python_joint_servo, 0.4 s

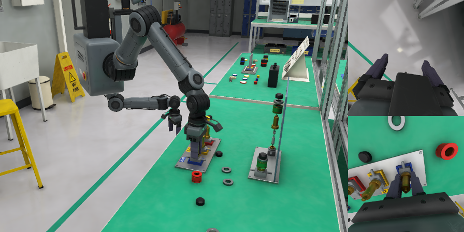R joints -2 139 -65 107 -17 33 -30, 178 -688 849, 0 0 -100, -77 -63 0, 27. L joints 12 -6 -24 82 -7 -95 31, 462 41 564, 0 0 -100, 0 -100 0, 94. Torso joints 253. Base. Camera -407 -1630 1468, 42 82 -39, 89 -46 0
right.servo_j([-0.035, 2.430, -1.137, 1.867, -0.299, 0.582, -0.519])
right.gripper.move(0.027)
left.servo_j([0.203, -0.103, -0.415, 1.432, -0.117, -1.659, 0.543])
left.gripper.move(0.094)
torso.move(0.253)
base.move(0.000, 0.000, 0.000)

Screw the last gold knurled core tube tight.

right.servo_j([0.118, 2.370, -1.115, 1.853, -0.505, 0.553, 0.247])
right.gripper.move(0.000)
left.servo_j([0.203, -0.103, -0.417, 1.431, -0.117, -1.658, 0.544])
